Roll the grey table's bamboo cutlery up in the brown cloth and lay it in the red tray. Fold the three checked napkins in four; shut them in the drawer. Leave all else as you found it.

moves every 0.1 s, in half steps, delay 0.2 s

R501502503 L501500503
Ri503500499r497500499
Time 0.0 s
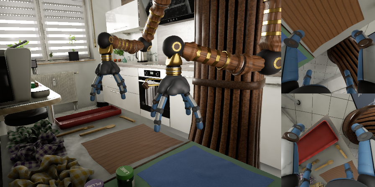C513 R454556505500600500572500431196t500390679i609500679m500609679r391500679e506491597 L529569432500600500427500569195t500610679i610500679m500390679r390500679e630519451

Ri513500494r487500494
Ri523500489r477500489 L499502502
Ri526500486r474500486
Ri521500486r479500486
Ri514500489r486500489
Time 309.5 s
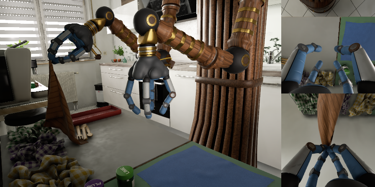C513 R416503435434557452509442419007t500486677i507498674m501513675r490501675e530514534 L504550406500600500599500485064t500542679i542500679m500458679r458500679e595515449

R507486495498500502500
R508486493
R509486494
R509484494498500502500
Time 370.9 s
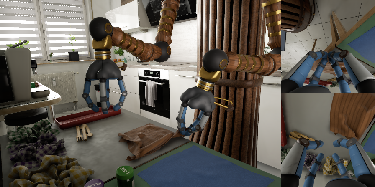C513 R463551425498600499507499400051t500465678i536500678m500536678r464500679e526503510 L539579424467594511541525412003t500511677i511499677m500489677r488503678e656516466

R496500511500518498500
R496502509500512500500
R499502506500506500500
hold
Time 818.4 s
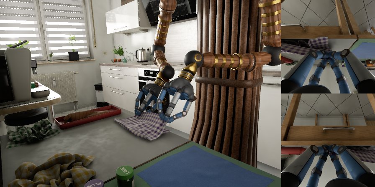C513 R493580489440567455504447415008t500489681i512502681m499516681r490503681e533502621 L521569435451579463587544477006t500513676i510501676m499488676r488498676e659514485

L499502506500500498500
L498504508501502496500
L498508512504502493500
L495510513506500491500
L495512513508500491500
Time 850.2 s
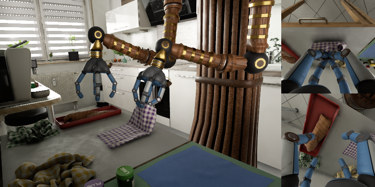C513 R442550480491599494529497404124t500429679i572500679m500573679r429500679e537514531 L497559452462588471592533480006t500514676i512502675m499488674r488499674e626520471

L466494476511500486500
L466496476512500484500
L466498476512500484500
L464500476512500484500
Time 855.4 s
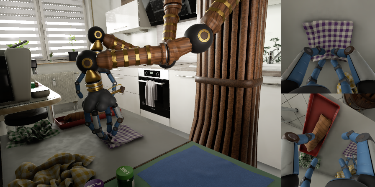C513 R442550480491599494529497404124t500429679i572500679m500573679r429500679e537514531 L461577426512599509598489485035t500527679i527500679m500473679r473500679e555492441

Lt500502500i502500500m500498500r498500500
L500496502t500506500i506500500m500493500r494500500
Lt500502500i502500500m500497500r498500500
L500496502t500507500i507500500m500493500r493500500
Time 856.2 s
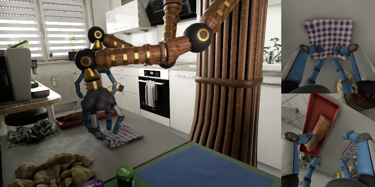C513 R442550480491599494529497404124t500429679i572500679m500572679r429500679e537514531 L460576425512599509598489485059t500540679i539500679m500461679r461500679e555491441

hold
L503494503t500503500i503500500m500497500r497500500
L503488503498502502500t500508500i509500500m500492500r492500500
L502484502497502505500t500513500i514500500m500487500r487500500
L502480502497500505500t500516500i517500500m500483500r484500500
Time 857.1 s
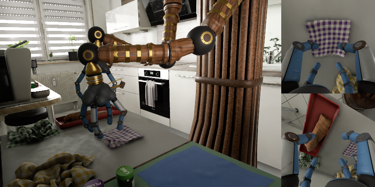C513 R442550480491599494529497404124t500429679i572500679m500572679r429500679e537514531 L460570425507600506599493484100t500560679i559500679m500441679r441500679e560495441

L510480508495500505500
L516482512495500505500
L521484517497500505500
L524486520497500505500
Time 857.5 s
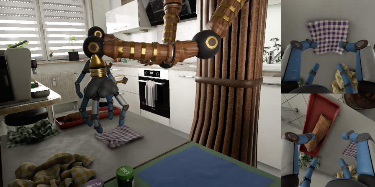C513 R442550480491599494529497404124t500429679i572500679m500572679r429500679e537514531 L462565426503600502599498485104t500562679i561500679m500438679r438500679e565500443

L523490519495500505500
L521492519495500503500
L517496516498500502500
L512498511
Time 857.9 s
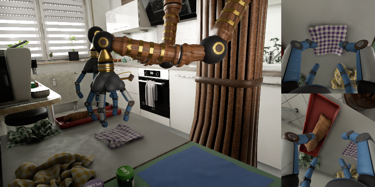C513 R442550480491599494529497404124t500429679i572500679m500572679r429500679e537514531 L467562429498600499599502485104t500562679i561500679m500438679r438500679e573505446

L509500506
hold
hold
L499500504
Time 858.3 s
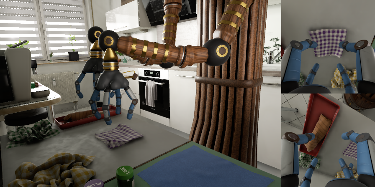C513 R442550480491599494529497404124t500429679i572500679m500572679r429500679e537514531 L469561431497600498599502485104t500562679i561500679m500438679r438500679e574506446

hold
hold
R504502499500502502500t500506500i495500500m500495500r506500500 L503496497500500502500
R510502492498504502500t500511500i489500500m500489500r511500500 L506490491
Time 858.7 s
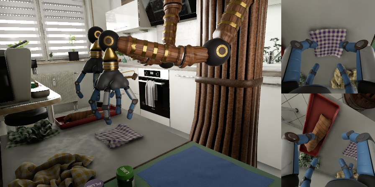C513 R442550480491599494529497404124t500429679i572500679m500572679r429500679e537514531 L469561431498600498599502485104t500562679i561500679m500438679r438500679e574506446

R515500485498506502500t500512500i488500500m500488500r512500500 L509484486498500502500
R518498481495508503500t500512500i488500500m500488500r512500500 L512478480498500502500
R522500474495510503500t500512500i488500500m500487500r512500500 L514474474497500503500
R525500470495510503500t500512500i487500500m500487500r513500500 L514472470497500503500
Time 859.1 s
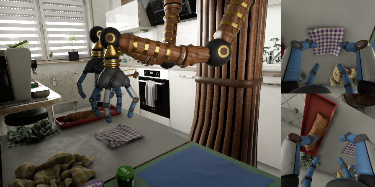C513 R444550477490599493525496403102t500440679i561500679m500562679r439500679e538515531 L470558428496600497599503485104t500562679i561500679m500438679r438500679e575506446

R527500469493510503500t500503500i496500499m500496499r503500499 L515474468498500502500
R527500469493512503500t500504499i493500498m500493498r507500498 L515474466498500502500
R527502469495510503500t500502500i497500500m500497500r503500500 L515476468497500503500
R527502469495510503500t500504500i496500500m500496500r504500500 L513478466495500503500
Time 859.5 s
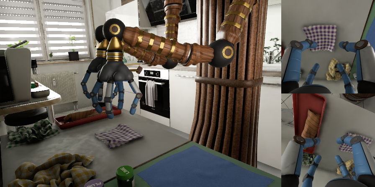C513 R449550470486599490517493402080t500451679i550500679m500550679r450500679e541516533 L473552420494600496599506485104t500562679i561500679m500438679r438500679e578507444

R527502469493510503500t500500501i501500501m500500501r499500501 L513480466
R527502469493510503500t500505499i493500498m500493498r507500498 L513482466498500502500
R527502469493510503500t500501500i499500500m500498500r502500500 L514484464497500503500
R527502469493508503500t500503499i496500499m500496499r504500499 L514484464
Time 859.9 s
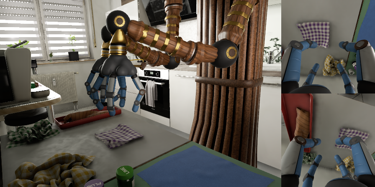C513 R455550462483598488509489401074t500454679i547500679m500547679r454500679e544516535 L476547412492599494599507484104t500562679i561500679m500438679r438500679e580507442

R527504467495508503500t500499500i501500501m500501501r498500501 L514486464498498502500
R527506467495508503500 L512486462
R529508467493508503500t500499501e511496478 L512486462498500502500
R529508467493508503500e513496478 L512486462497500503500
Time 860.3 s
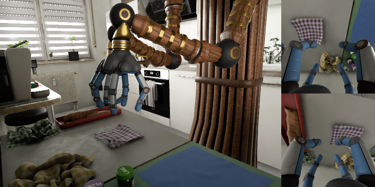C513 R462551453479597485502485401069t500456678i544500678m500544679r456500678e546517536 L479543402490599492598509485104t500562679i561500679m500438679r438500679e582508439

R529508467493508503500 L512488462
R527510467493510503500 L513488460498500502500
R527510467495510503500 L511490459498500502500
R529510467495508503500 L511492459498500502500
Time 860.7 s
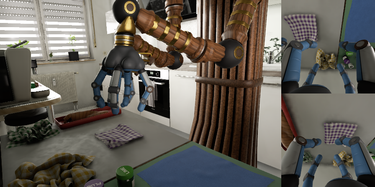C513 R467552445477596483496481402069t500456679i545500679m500544679r455500679e548517536 L482541394488599491598511485104t500562679i561500679m500438679r438500679e582507437

R527510469493506503500 L510494461498500502500
R521510476495506503500 L509496469498500502500
R518508483496504501500 L507496479498500502500
R513506488496504501500 L505498487
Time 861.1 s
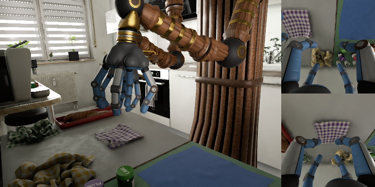C513 R473554438473594481491478403069t500456679i545500679m500544679r455500679e550517536 L484539384486599490598512484104t500562679i561500679m500438679r438500679e583507434

L503500495
R502500500500500500500
R502500502
hold
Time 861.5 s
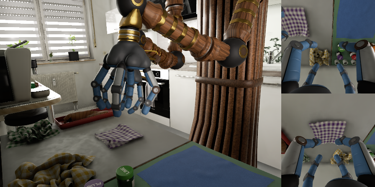C513 R475555435472594480488476404069t500456679i545500679m500544679r455500679e550517536 L485539381486598490598512484104t500562679i561500679m500438679r438500679e583506433

hold
hold
hold
L501498504
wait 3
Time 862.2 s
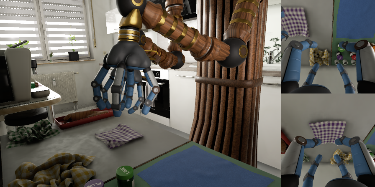C513 R475555435472594480489476404069t500456679i545500679m500544679r455500679e550517536 L485538381486598490598512484104t500562679i561500679m500438679r438500679e583506433

R501506504 L499506504
R501518504e503510474 L499518504e493510484
R499534504e504528472 L501534504e493528484
R500546502e501536476 L502546500e494536489
R500550502e499534477 L502548500e494534491
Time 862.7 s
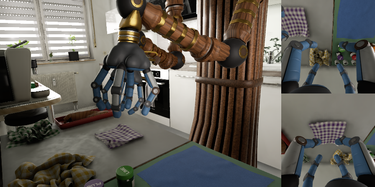C513 R475557435472594480489476404069t500456679i545500679m500544679r455500679e551518536 L484540381486598489598512484104t500562679i561500679m500438679r438500679e583508433

R501548504e500534480 L502546502e493534492
R501538504e501534476 L501536504e490532490
R501522504e502528472 L501520504e488526487
hold
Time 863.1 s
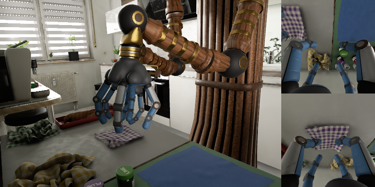C513 R475567435472594480489476404069t500456679i545500679m500544679r455500679e551528536 L485551381486598490598512484104t500562679i561500679m500438679r438500679e584517433

L500500502
hold
hold
hold
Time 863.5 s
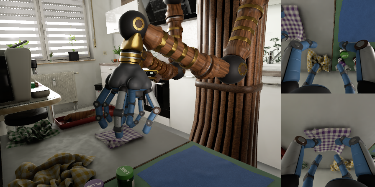C513 R475570435472594480489476404069t500456679i545500679m500544679r455500679e551532535 L484553381486598490598512484104t500562679i561500679m500438679r438500679e583521432

R502504502
R502506502
R500510502
R500514502
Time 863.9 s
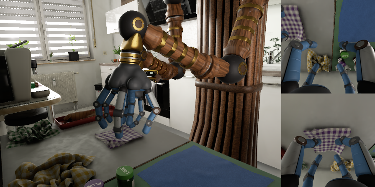C513 R475570435472594480489476404069t500456679i545500679m500544679r455500679e551532535 L484553381486598490598512484104t500562679i561500679m500438679r438500679e583521432

R502516500
R502518500
R502516502
R502514502
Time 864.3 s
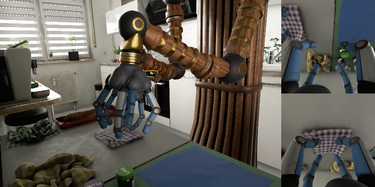C513 R475574434472594480489476404069t500456679i545500679m500544679r455500679e551532536 L484554381486598490598512484104t500562679i561500679m500438679r438500679e583521432

R502510502
R502508502
hold
hold
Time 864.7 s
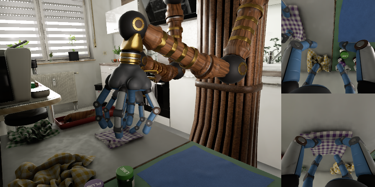C513 R475576434472594480489476404069t500456679i545500679m500544679r455500679e551532536 L484554381486598490598512484104t500562679i561500679m500438679r438500679e583521432

R499502504
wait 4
R502502502
R500504502
R500504502
R499504504
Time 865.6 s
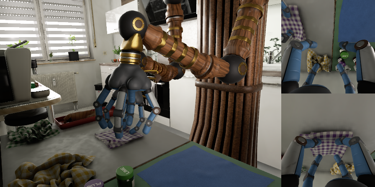C513 R475576434472594480489476404069t500456679i545500679m500544679r455500679e551532536 L484554381486598490598512484104t500562679i561500679m500438679r438500679e583521432

R499504504
R500504502
hold
hold
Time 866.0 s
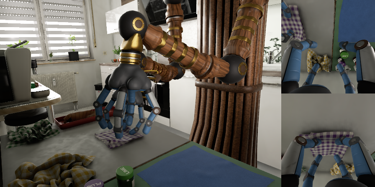C513 R475577434472594480489476404069t500456679i545500679m500544679r455500679e551532536 L484554381486598490598512484104t500562679i561500679m500438679r438500679e583521432

hold
R497502503
R493504503
R485504501
R478504499
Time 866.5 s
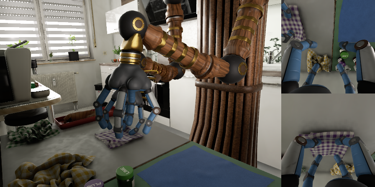C513 R474577434472594480489476404069t500456679i545500679m500544679r455500679e551532536 L484554381486598490598512484104t500562679i561500679m500438679r438500679e583521432

R474504499
R469504500
R465504499
R464504496t500499500
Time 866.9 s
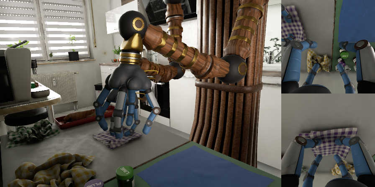C513 R469578433472594480489476404069t500456679i545500679m500544679r455500679e550531533 L484554381486598490598512484104t500562679i561500679m500438679r438500679e583521432

R464506496
R466504495498500500500t500498500
R468502497
R470498498
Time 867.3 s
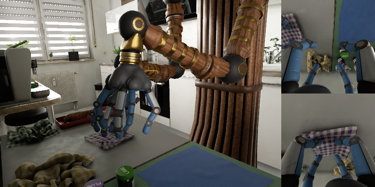C513 R461578432473594480489476404068t500457678i544500678m500544679r455500679e548529527 L484553381486598489598512484104t500562679i561500679m500438679r438500679e583521432

R470498496t500498501i500499501
R469498493
R469500491
R469502491
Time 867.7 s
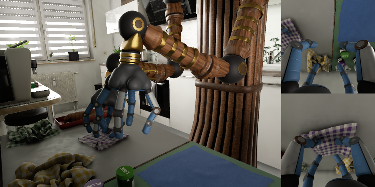C513 R454578430473594480489476404070t500455679i545500679m500544679r455500679e546527522 L484554381486598490598512484104t500562679i561500679m500438679r438500679e583521432

R471502492t500501500i500501499
R471500492
R471498490
R471498490
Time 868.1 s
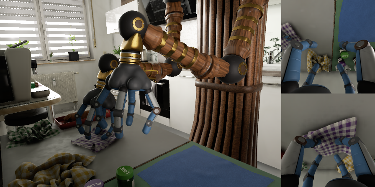C513 R446578427473594480489476404070t500455679i544500679m500544679r455500679e542524514 L484554381486598489598512484104t500562679i561500679m500438679r438500679e583521432

R474498488
R474500488
R472502486
R470504487
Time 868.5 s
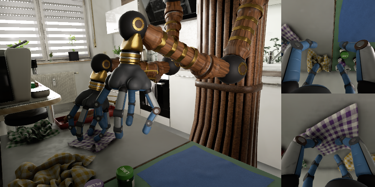C513 R440578424473594480489476404070t500455679i545500678m500544679r455500679e539521510 L484554381486598490598512484104t500562679i561500679m500438679r438500679e583521432

R472504486
R472506486
R470506486
R470506486
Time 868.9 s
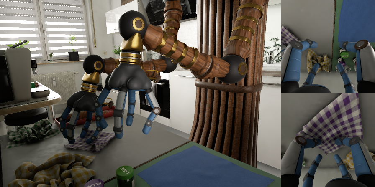C513 R433578420473594480489476404069t500456679i545500678m500544679r455500679e534517505 L484553381486598489598512484104t500562679i561500679m500438679r438500679e583521432

R472502486t500498501i500500501
R474498486
R477496485t500497501i500499501
R475496484
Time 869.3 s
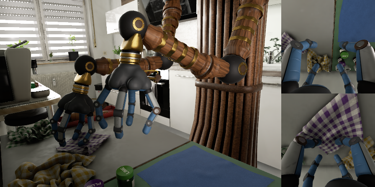C513 R426578416473594480489476404069t500456679i545500679m500544679r455500679e527511499 L484554381486598490598512484104t500562679i561500679m500438679r438500679e583521432

R475496484
R475498484
R477500483t500501499
R479502485
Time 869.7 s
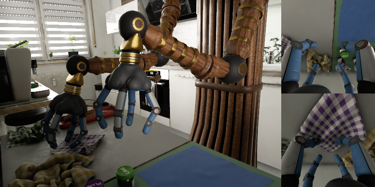C513 R421578412473594480489476404071t500454679i545500679m500544679r455500679e523507495 L484554381486598490598512484104t500562679i561500679m500438679r438500679e583521432

R484502488
R489502494i500501499
R495502497
hold
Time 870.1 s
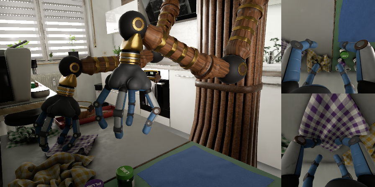C513 R416578408473594480489476404070t500455678i544499679m500544679r455500679e517502492 L484554381486598490598512484104t500562679i561500679m500438679r438500679e583521432

hold
Rt500500501
hold
R498502502
R494504501500500502500
R488502499497500503500
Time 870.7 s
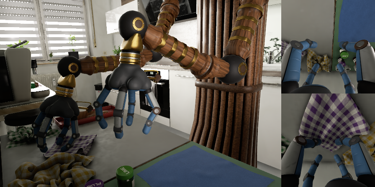C513 R416578407473594480489476404069t500456679i544500678m500544679r455500679e516501491 L484554381486598490598512484104t500562679i561500679m500438679r438500679e583521432

R484500499495500505500
R482498498495500505500i500499501
R480498496495500505500t500498501
R478496495494500507500
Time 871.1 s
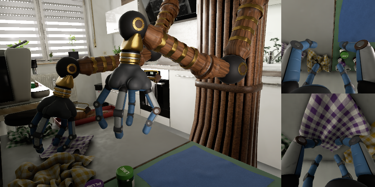C513 R412578406470593478489474404068t500457679i544500678m500544679r455500679e514500491 L484554381486598490598512484104t500562679i561500679m500438679r438500679e583521432

R480496498494500507500t500498500
R480496498494500507500
R480496498495500505500
R484496499495500505500
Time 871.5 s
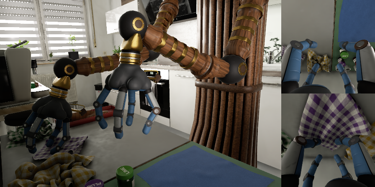C513 R407577404466590475491470405071t500454679i545500679m500544679r455500679e512498491 L484554381486598490598512484104t500562679i561500679m500438679r438500679e583521432

R486498499t500501500
R490500500497502503500
R492498500497502503500
hold
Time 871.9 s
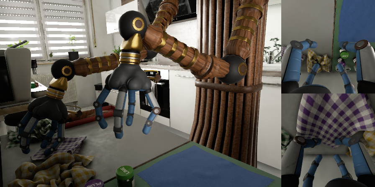C513 R403577402463589473492468406070t500455679i545500679m500544679r455500679e510497491 L484554381486598490598512484104t500562679i561500679m500438679r438500679e583521432

hold
hold
R505490507t500503500i496500500m500497500r502500500 L504500501t500497500i497500500m500503500r503500500
R507478508500500498500t500506500i494500500m500495500r505500500 L506498499t500491500i491500500m500508500r508500500
R510466508503498497500i494500500m500495500 L509498496t500488500i488500500m500512500r512500500
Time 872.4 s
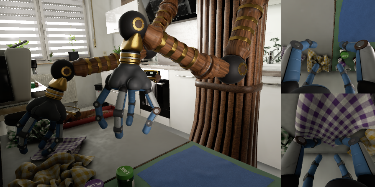C513 R402577402462588472492467406070t500455679i545500679m500544679r455500679e509497491 L484554381486598490598512484104t500562679i561500679m500438679r438500679e583521432

R513460507503500497500t500506500i494500500m500495500r505500500 L509498494t500488500i488500500m500512500r512500500
R519466506502506492500t500506500i494500500m500495500r505500500 L512498492t500487500i488500500m500512500r512500500
R528476504500512490500t500506500i494500500m500495500r505500500 L514496491t500494500i489500500m500511500r511500500
R539482500500516490500t500506500i494500499m500495500r505500500 L514496491t500494500i494500500m500505500r505500500
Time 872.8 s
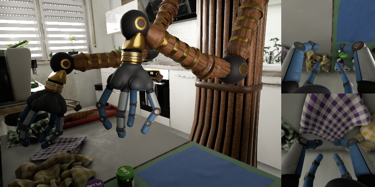C513 R404570403464589473491468406058t500461679i538500679m500539679r460500679e511498490 L486553380486598490598512484081t500550679i550500679m500449679r449500679e584522432

R548486494501518488500t500506500i494500499m500495500r505500500 L514496491i496500500m500504500r505500500
R553486489501518488500t500506500i494500500m500495500r505500500 L517496489t500495498i495500498m500505498r504500498
R556490487501518488500t500506500m500495500r505500500 L515498489t500499500i499500500m500502500r502500500
R556494487499518487500t500506500i495500500m500495500r505500500 L514498491
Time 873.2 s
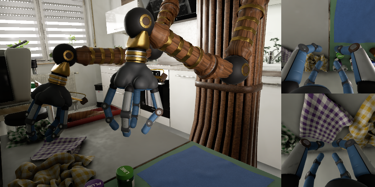C513 R413565402469592478476470408043t500470679i530500679m500533679r467500679e517498487 L490552377486598490598512484062t500540679i540500679m500458679r459500679e586522432

R554496487499518487500t500506500i494500500m500495500r505500500 L514496491
R549498490502518488500t500506500i494500500m500495500r505500500 L514496491
R547500490502518488500t500506500i494500500m500494500r505500500 L514496491
R545504489502518488500t500506500i494500500m500494500r505500500 L515496489
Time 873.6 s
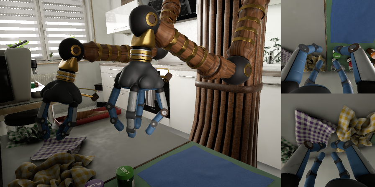C513 R426564398475595481461472412029t500478679i524500679m500527679r472500679e522497485 L493552374486598490598513484060t500540679i540500679m500460679r460500679e587522431

R545508489504516489500t500506500i494500500m500494500r505500500e489456467 L515496489
R545510491504516489500t500506500i494500500m500494500r506500500 L514498491
R545510489502518488500t500504499i494500499m500494499r506500499 L514498491
R543514491504518489500m500494499r506500499 L514496491
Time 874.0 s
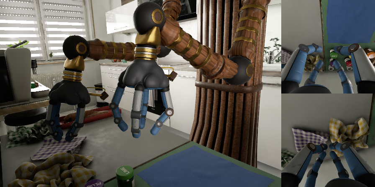C513 R436565395481597487447478418015t500485680i517500680m500520679r478500679e525494481 L496551371486598490598512484060t500540679i540500679m500460679r460500679e589523430

R541516490504518489500m500494500r505500500 L514496491
R539514492502516490500m500496500r504500500 L514496491
R534514495502512492500i498500499m500499499r501500500 L512498492
R527512498501510494500i498500500m500499500r503500500 L509498496
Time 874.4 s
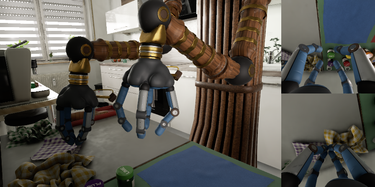C513 R444568392487599491436485425006t500488679i513500679m500514679r484500679e525491478 L499550368486598490598512484060t500540679i540500679m500460679r460500679e589523430

R516508499501508494500m500499500 L506498499
R510504502
hold
hold
